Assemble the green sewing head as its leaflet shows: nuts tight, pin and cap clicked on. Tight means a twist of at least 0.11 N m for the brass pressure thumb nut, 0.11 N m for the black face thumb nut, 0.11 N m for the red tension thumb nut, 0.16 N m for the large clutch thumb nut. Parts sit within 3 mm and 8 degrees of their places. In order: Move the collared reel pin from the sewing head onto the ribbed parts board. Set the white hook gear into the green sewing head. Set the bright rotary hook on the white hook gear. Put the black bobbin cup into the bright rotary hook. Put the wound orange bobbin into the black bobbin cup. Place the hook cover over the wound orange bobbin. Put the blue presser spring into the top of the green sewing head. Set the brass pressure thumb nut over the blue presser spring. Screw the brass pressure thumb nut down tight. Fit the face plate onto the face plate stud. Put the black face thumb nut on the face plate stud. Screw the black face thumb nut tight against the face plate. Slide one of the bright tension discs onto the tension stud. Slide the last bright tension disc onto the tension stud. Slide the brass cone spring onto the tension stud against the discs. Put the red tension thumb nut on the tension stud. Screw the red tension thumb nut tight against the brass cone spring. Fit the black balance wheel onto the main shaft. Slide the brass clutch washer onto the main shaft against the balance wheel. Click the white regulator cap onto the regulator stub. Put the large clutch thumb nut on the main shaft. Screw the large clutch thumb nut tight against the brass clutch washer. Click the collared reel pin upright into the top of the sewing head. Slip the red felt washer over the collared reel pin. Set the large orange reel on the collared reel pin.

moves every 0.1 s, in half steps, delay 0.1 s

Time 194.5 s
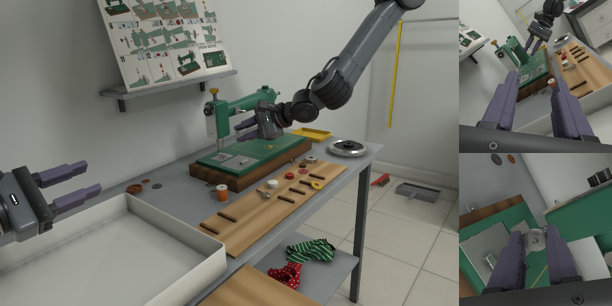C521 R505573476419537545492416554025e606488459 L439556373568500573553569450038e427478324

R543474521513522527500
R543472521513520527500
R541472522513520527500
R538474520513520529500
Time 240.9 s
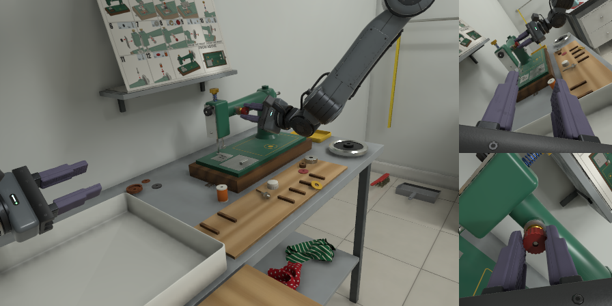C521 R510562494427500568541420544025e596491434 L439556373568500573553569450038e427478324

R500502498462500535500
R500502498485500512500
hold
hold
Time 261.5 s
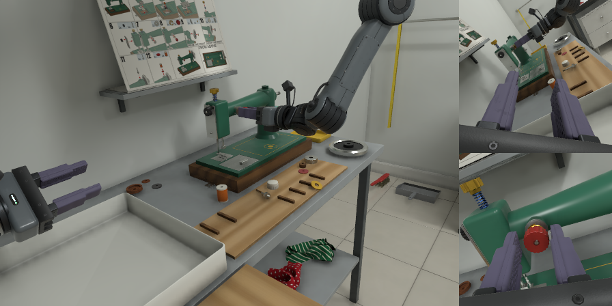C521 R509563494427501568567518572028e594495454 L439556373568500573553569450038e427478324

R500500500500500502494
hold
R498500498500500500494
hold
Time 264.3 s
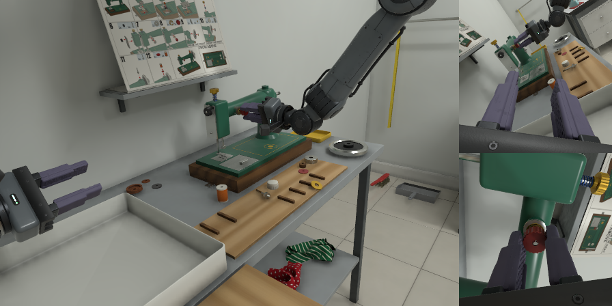C521 R509562495427500568488402487025e589489421 L439556373568500573553569450038e427478324

R498502498425500569500
R498502498425500569500
R498502498425500569500
R498500498425500569500
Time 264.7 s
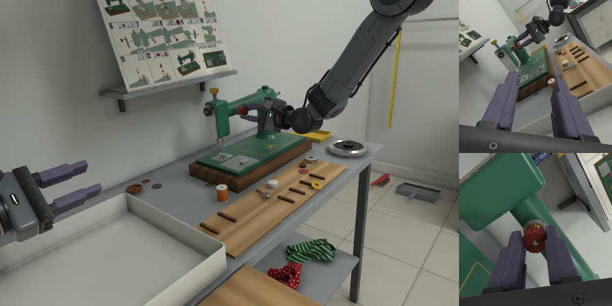C521 R509563495427500568539418542025e584490417 L439556373568500573553569450038e427478324

R498500498442500553500
R498500498473500525500
hold
hold
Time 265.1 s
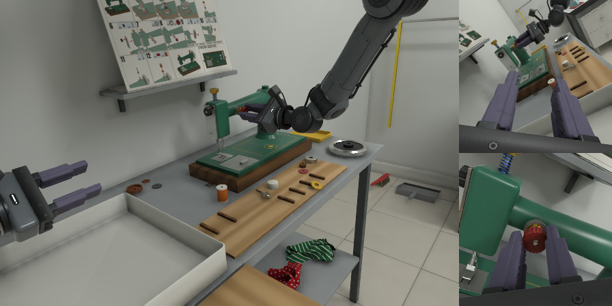C521 R509563495427500568556443560025e581490415 L439556373568500573553569450038e427478324

R498500498502500500510
R498500498502500500509
hold
hold
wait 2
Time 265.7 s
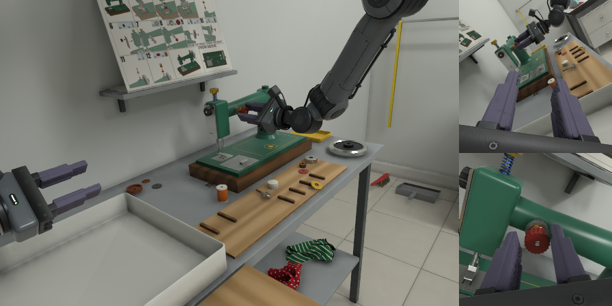C521 R509563494427500568556443560034e581490415 L439556373568500573553569450038e427478324

R500500502505500493500
R500500500533500470500
R500500500560500445500
R502500500573500431500e532496516
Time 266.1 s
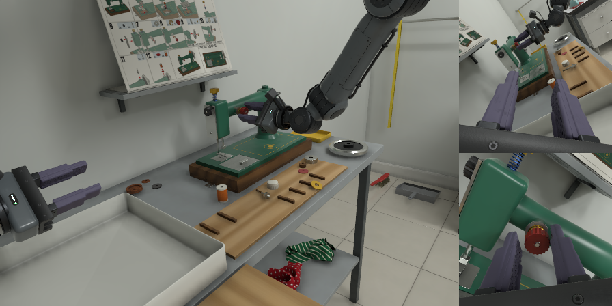C521 R509563494427500568541420544034e583490417 L439556373568500573553569450038e427478324

R500500500574500429500
R500500500575500431500
R500500500573500431500
R500500500572500429500
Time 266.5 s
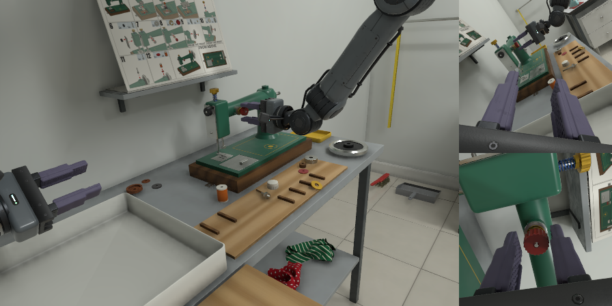C521 R509563494427500568490401489034e589489421 L439556373568500573553569450038e427478324

R500500500574500429500
R500500500575500431500
R500500500575500431500
R500500500575500431500
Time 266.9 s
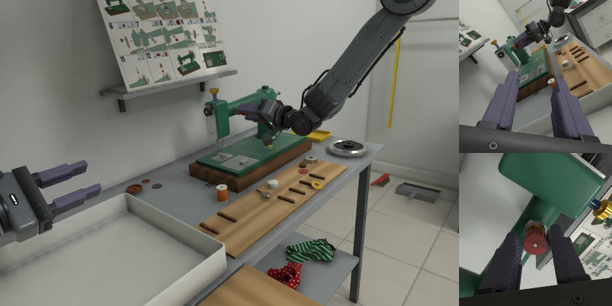C521 R509563494427500568445441441034e593490426 L439556373568500573553569450038e427478324

R500500502573500431500
R500500502573500431500
R500500500575500431500
R500500498575500431500
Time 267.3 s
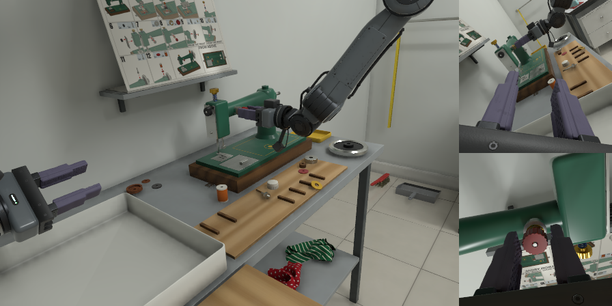C521 R509563495427500568432505427034e595490430 L439556373568500573553569450038e427478324

R498500500575502431500
R500500500575502431500
R500500500573500431500
R500500500572500429500
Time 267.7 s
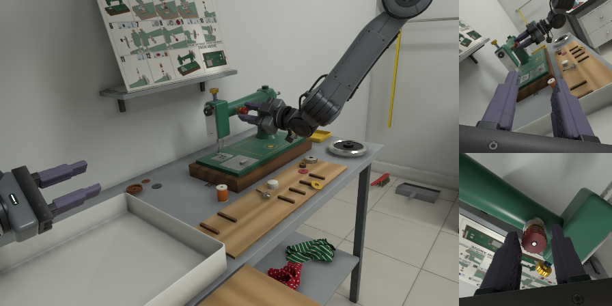C521 R509562494427500568459580457034e596492438 L439556373568500573553569450038e427478324

R500500500574500429500
R498500500575500431500e496510537
R498500500575500431500
R500500502575500431500
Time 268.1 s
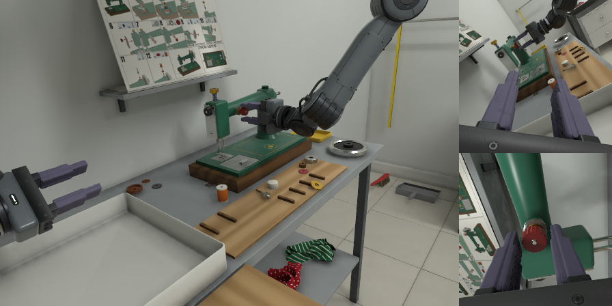C521 R509563494427500568504600504034e596493443 L439556373568500573553569450038e427478324

R500500500575500431500
R500502500575500431500
R500500500573500431500
R500500500573500431500
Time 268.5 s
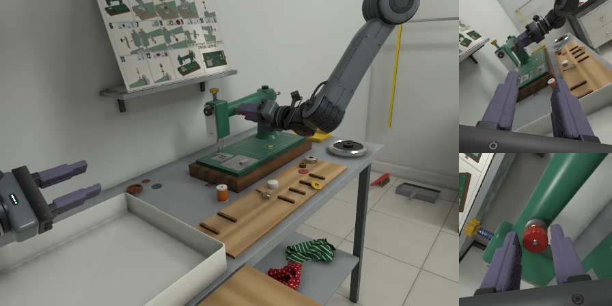C521 R509563494427500568555559559034e594495451 L439556373568500573553569450038e427478324

R500500500569500436500
R500500500544500461500
R500500500515500486500
hold
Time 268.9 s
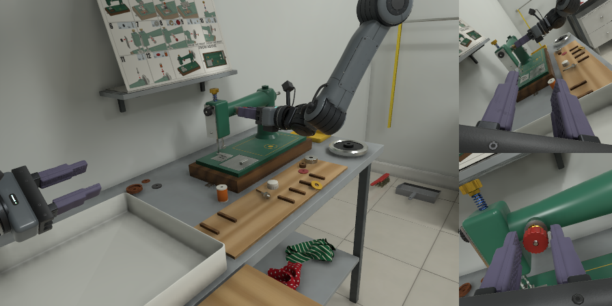C521 R509563495427500568567517572034e593496454 L439556373568500573553569450038e427478324

R500500498500500500494
hold
hold
hold
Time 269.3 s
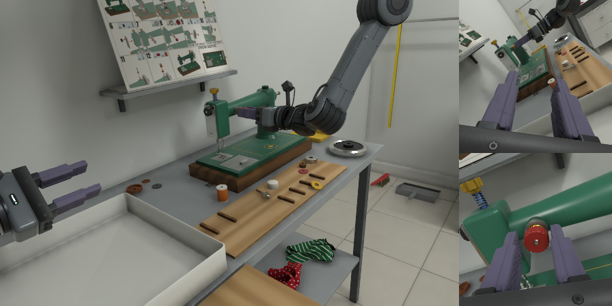C521 R509563494427500568567517572033e593496454 L439556373568500573553569450038e427478324

hold
R500500500500500500494
hold
R498500498500500500494
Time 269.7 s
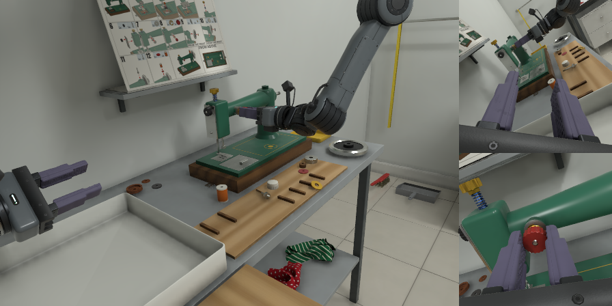C521 R509563495427500568567517572025e593496454 L439556373568500573553569450038e427478324

R498500498495500507500
R498500498467500532500
R498500498440500557500
R498500498427500567500
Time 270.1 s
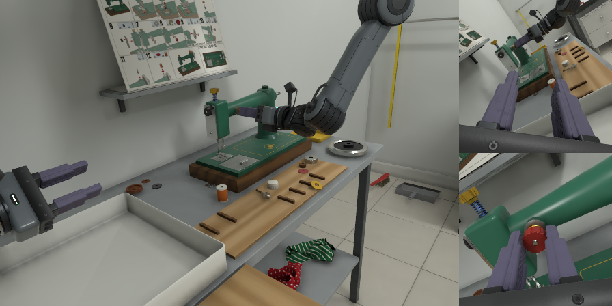C521 R509563494427500568560548564025e594495452 L439556373568500573553569450038e427478324

R498500500425500569500
R498500500426500571500
R498500500426500571500
R500500500425500569500
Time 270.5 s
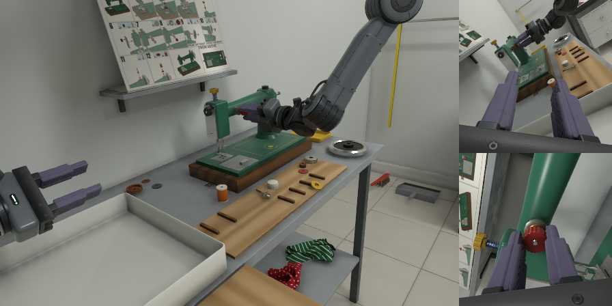C521 R509562494427499568519596521025e595494446 L439556373568500573553569450038e427478324

R500500500425500569500
R500502500426500571500
R500502500426500571500
R500502500425500569500
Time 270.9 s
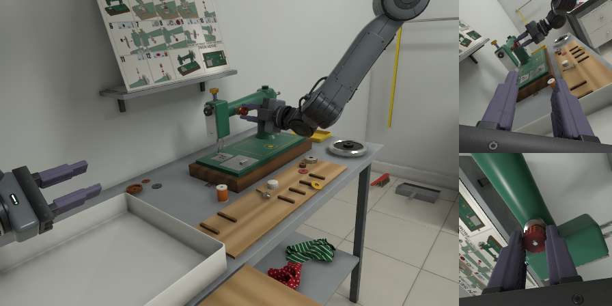C521 R509562494427499568466587465025e596493439 L439556373568500573553569450038e427478324

R500502500425500569500
R500502500425500569500
R498504500425500569500
R498504500423500569500
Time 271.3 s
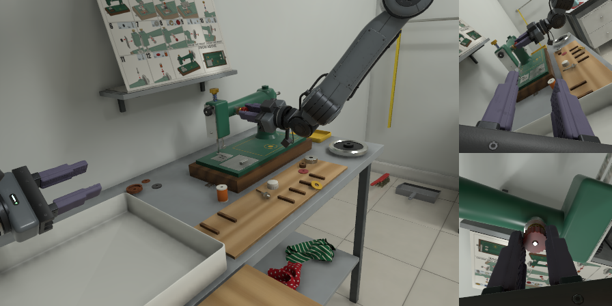C521 R509562495427499569434528430025e595491433 L439556373568500573553569450038e427478324

R498504500423498569500
R498504498425498569500
R498504498425500567500
R498504498425500567500
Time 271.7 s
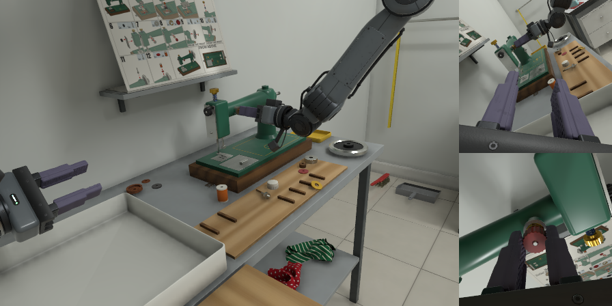C521 R509562495427499569440452436025e593490426 L439556373568500573553569450038e427478324

R498504498423500569500
R498504498423500569500
R498502498425500569500
R498502498425500569500e484500486
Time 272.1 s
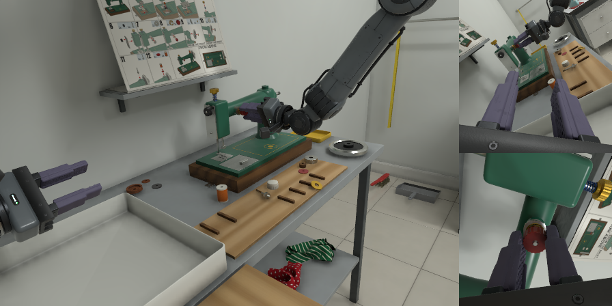C521 R509562495427500569481404480025e589490421 L439556373568500573553569450038e427478324

R498502498425500569500
R498502498426500571500
R498502498426500571500
R498502498425500569500
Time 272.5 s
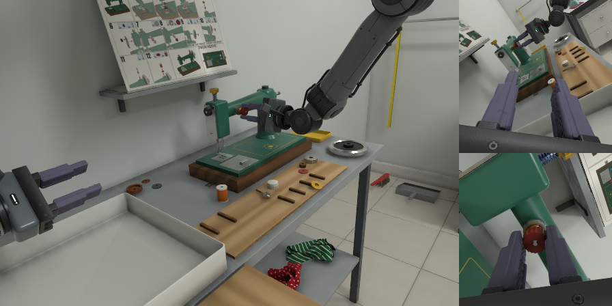C521 R509563495427500568533413536025e585490418 L439556373568500573553569450038e427478324

R498500498431500564500
R498500498458500539500
R498500498485500514500
hold
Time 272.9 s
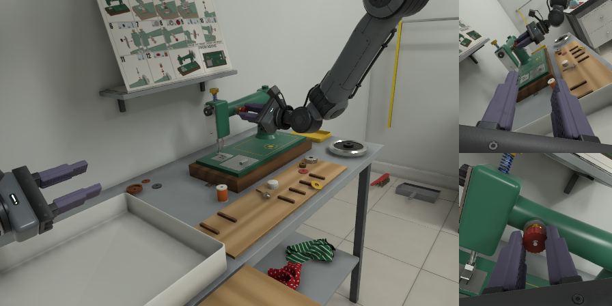C521 R509563495427500568556443560025e581490416 L439556373568500573553569450038e427478324

hold
R498500498502500500510
R498500498502500500509
hold
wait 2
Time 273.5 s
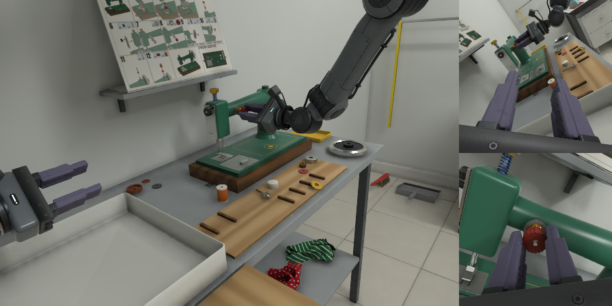C521 R509563495427500568556444560027e581490416 L439556373568500573553569450038e427478324

hold
R502500500505500493500
R500500500533500468500
R500500500562500443500
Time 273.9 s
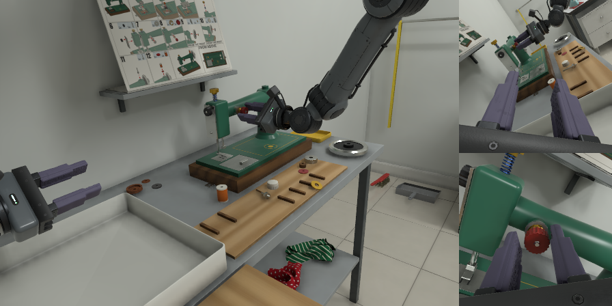C521 R509563494427500568550432554034e582490416 L439556373568500573553569450038e427478324

R500500502573500431500
R500500502573500431500
R500500500573500431500
R500500500574500429500
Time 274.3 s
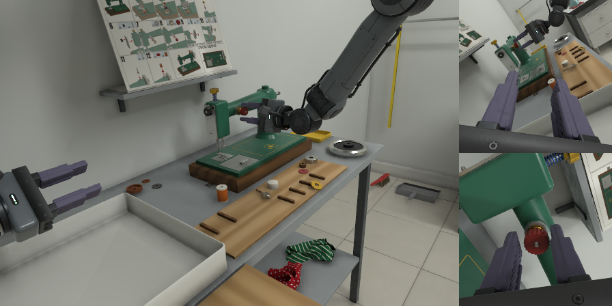C521 R509563495427500569503400504034e587490419 L439556373568500573553569450038e427478324

R500500500574500429500
R500500500575500431500e525502527
R500500500575500431500
R500500500573500431500
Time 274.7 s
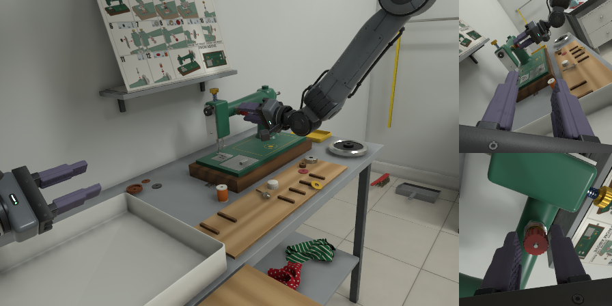C521 R509563495427500568459420456034e591490423 L439556373568500573553569450038e427478324

R500500500572500429500
R500500500574500429500
R500500500575500431500
R500500500573500431500
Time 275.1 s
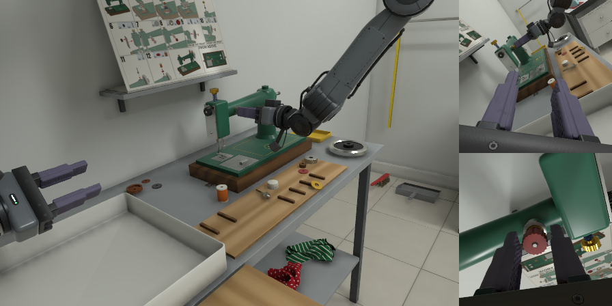C521 R509563495427500568432496427034e595491431 L439556373568500573553569450038e427478324

R500500500573500431500
R500500500569500436500
R500500500544500461500
hold
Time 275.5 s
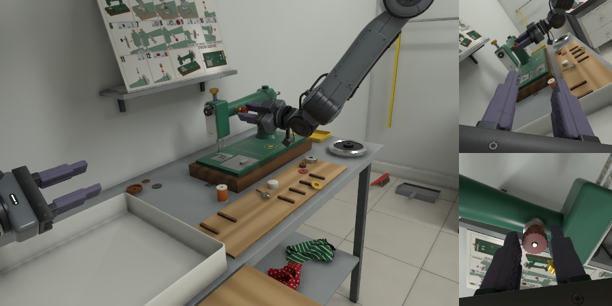C521 R509563495427500568444557440034e596492436 L439556373568500573553569450038e427478324

hold
R498500500500500500494
hold
hold
hold
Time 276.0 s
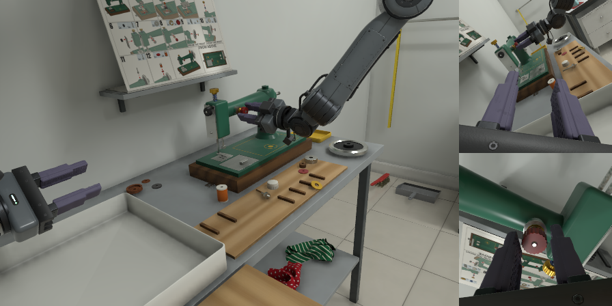C521 R509562495427499568444558440033e596492436 L439556373568500573553569450038e427478324

R500500500498500500494
hold
R500502498500500500494
hold
R500502498494500505500
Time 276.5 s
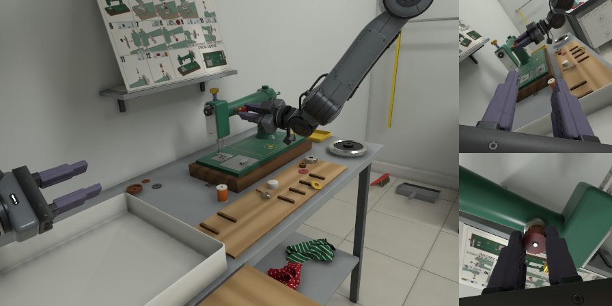C521 R509562495427499568444557440025e596492436 L439556373568500573553569450038e427478324

R500502498469500528500
R500502498444500553500
R500502498433500562500
R500502498429500564500
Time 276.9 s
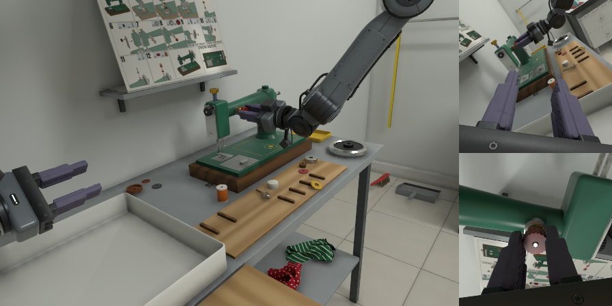C521 R509562495427499568433521429025e595491432 L439556373568500573553569450038e427478324

R500502498429500566500
R500502498429500564500
R500502498429500564500
R500502498429500564500
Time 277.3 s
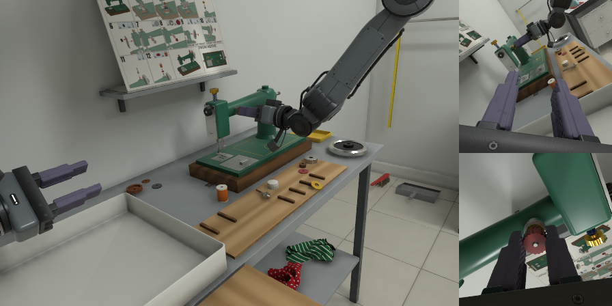C521 R509563495427500569440450437025e593490426 L439556373568500573553569450038e427478324

R500500498431500566500
R500500500431500566500
R500500500429500564504
R500500502429500564500
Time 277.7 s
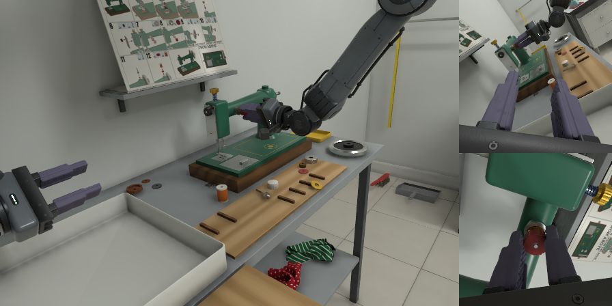C521 R509563494427500568478405477025e589490421 L439556373568500573553569450038e427478324

R502500502429500566504e485500488
R502502500435500562500
R500502500460500537500
R500502500485500512504
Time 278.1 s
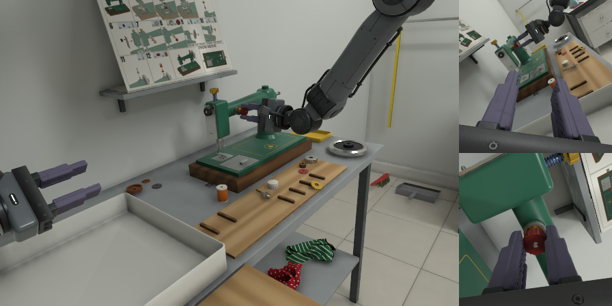C521 R509562495427500568524406525024e586490418 L439556373568500573553569450038e427478324

hold
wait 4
R500502500500500498515
hold
hold
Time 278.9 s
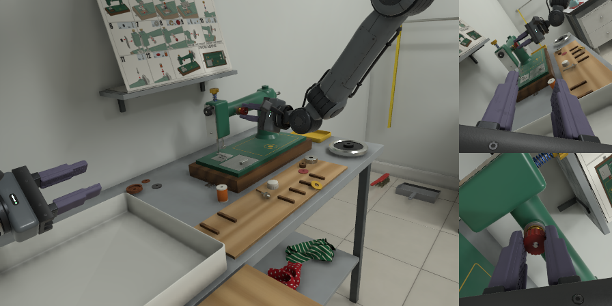C521 R509562495427500568526408528023e586490418 L439556373568500573553569450038e427478324

hold
hold
hold
R513500492
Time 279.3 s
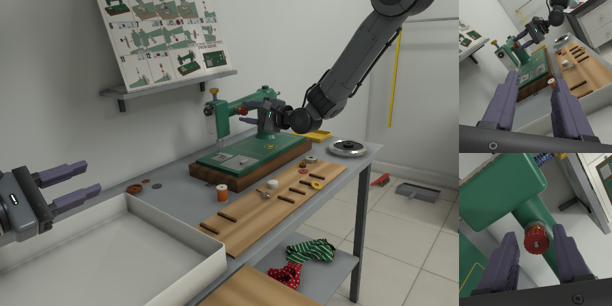C521 R509563495427501568525407528038e586490418 L439556373568500573553569450038e427478324

R536502478
R550506478499500492511
R548510495498500478500
R544512511498500468500
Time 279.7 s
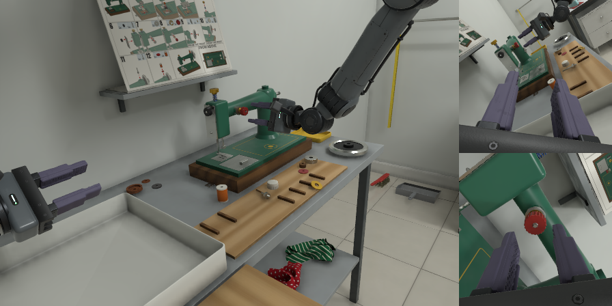C521 R518564491427507568518406529038e591486415 L439556373568500573553569450038e427478324

R548514517498498466500
R552516518496496466500
R555516520494494464500
R553516520494494464500
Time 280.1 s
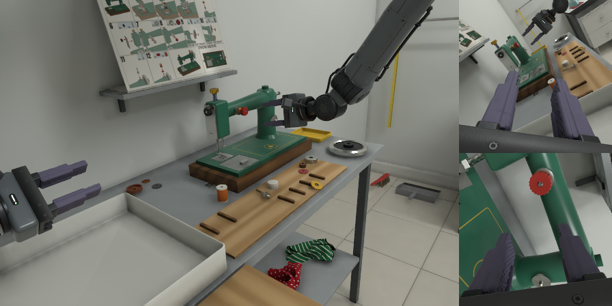C521 R529567495430528565491406532049e599480414 L439556373568500573553569450038e427478324

R554516518496494464500
R554516518496492466500
R554514518494490466500e543478523
R554514518492490467500
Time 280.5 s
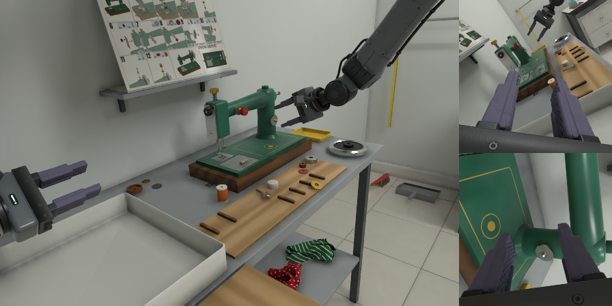C521 R541571500436549560465413534049e608475417 L439556373568500573553569450038e427478324

R556516518494488466500
R556518516494488466500
R554516516492486469500
R554516516490486469500
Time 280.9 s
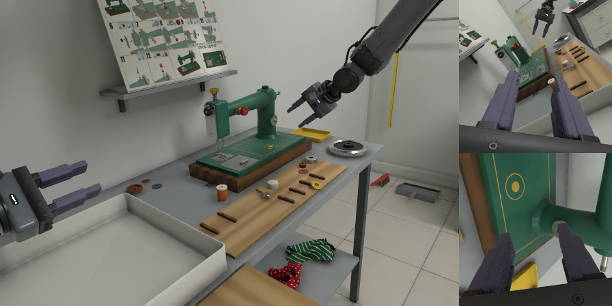C521 R554574503445567551441426533049e616471424 L439556373568500573553569450038e427478324

R556516518490486469500
R554516516490484469500
R556516516490482469500
R556516516489482471500
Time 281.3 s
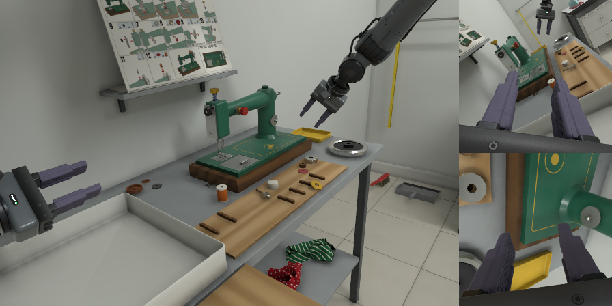C521 R566578507458582539421445529049e623467433 L439556373568500573553569450038e427478324

R556516516489482471500
R556516516489482471500
R556518516487482473500
R556516516485480474500
